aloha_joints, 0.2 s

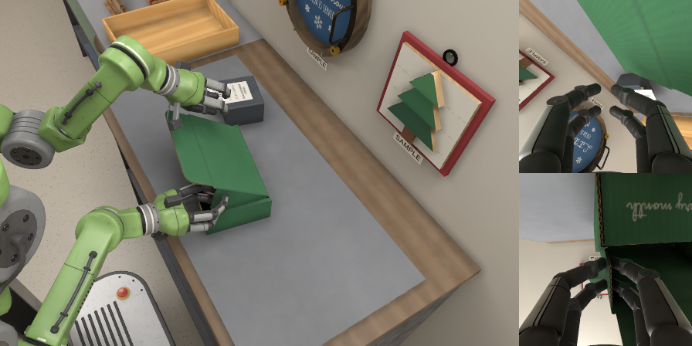R joints -41 -45 20 126 109 60 135, 433 -107 122, 95 -3 -31, 4 100 4, 0, tips 18 -4 144, 18 10 147, -18 10 147, -18 -3 145. L joints -28 -27 72 92 19 -119 12, 520 63 232, 69 4 -72, -51 73 -45, 13, tips 18 15 146, 18 -14 147, -18 -14 146, -18 15 147. Torso joints 676. Base. Camera 225 -576 904, 33 51 -80, 86 -51 3
[-0.492, -0.479, 1.252, 1.607, 0.334, -2.074, 0.210, 0.10, 0.018, 0.015, 0.146, 0.018, -0.014, 0.147, -0.018, -0.014, 0.146, -0.018, 0.015, 0.147, -0.710, -0.778, 0.341, 2.207, 1.895, 1.041, 2.349, 0.00, 0.018, -0.004, 0.144, 0.018, 0.010, 0.147, -0.018, 0.010, 0.147, -0.018, -0.003, 0.145, 0.676, 0.000, 0.000, 0.000]

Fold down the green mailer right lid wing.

[-0.421, -0.325, 1.247, 1.332, 0.479, -2.030, 0.364, 0.10, 0.018, 0.014, 0.146, 0.018, -0.015, 0.147, -0.018, -0.015, 0.147, -0.018, 0.015, 0.146, -0.705, -0.757, 0.308, 2.228, 1.904, 1.042, 2.336, 0.00, 0.018, 0.003, 0.141, 0.018, -0.006, 0.140, -0.018, -0.008, 0.139, -0.018, 0.009, 0.138, 0.674, 0.000, 0.000, 0.000]
